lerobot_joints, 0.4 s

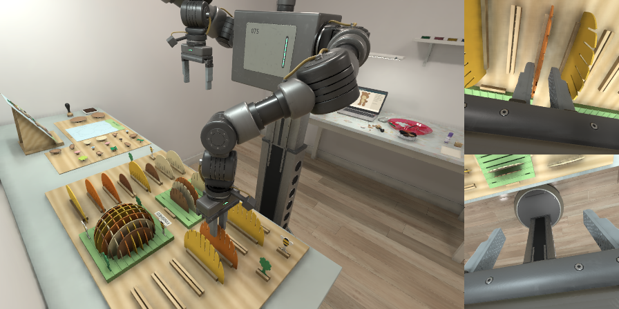R joints 120 19 -95 133 -74 24 -154, 368 -118 406, 0 0 -100, 0 -100 0, 110. L joints 86 20 -118 73 -60 5 54, 588 228 112, 0 0 -100, 100 0 0, 22. Torso joints 916. Base. Camera 913 555 613, -65 -58 -50, -69 72 5
{"right_j1.pos": 119.7, "right_j2.pos": 19.2, "right_j3.pos": -94.6, "right_j4.pos": 133.4, "right_j5.pos": -73.8, "right_j6.pos": 23.8, "right_j7.pos": -153.6, "right_grip.pos": 100, "left_j1.pos": 85.6, "left_j2.pos": 20.3, "left_j3.pos": -118.1, "left_j4.pos": 72.5, "left_j5.pos": -60.3, "left_j6.pos": 4.7, "left_j7.pos": 54.4, "left_grip.pos": 20, "t1.pos": 916.1, "forward.pos": 0.0, "left.pos": 0.0, "turn_left.pos": 0.0}

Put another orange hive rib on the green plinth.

{"right_j1.pos": 119.7, "right_j2.pos": 19.1, "right_j3.pos": -94.7, "right_j4.pos": 133.4, "right_j5.pos": -73.8, "right_j6.pos": 23.7, "right_j7.pos": -153.5, "right_grip.pos": 100, "left_j1.pos": 85.3, "left_j2.pos": 20.2, "left_j3.pos": -118.4, "left_j4.pos": 72.3, "left_j5.pos": -59.8, "left_j6.pos": 4.5, "left_j7.pos": 54.3, "left_grip.pos": 0, "t1.pos": 916.6, "forward.pos": -0.2, "left.pos": 0.0, "turn_left.pos": 0.0}
